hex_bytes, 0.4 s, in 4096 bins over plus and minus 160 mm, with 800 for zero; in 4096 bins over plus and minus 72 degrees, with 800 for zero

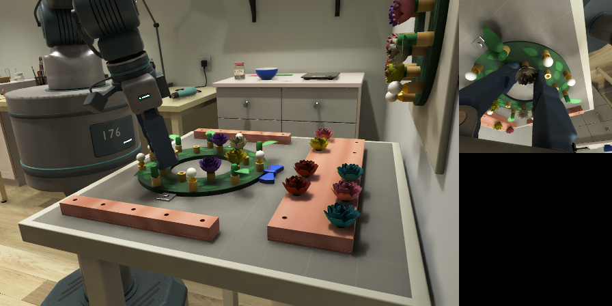R -127 185 580, 18 96 19, -38 -11 92, 29. Camera 1024, -2 31 95, 100 5 0

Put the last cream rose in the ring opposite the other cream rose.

7F87FC80A80A8027FFA8D
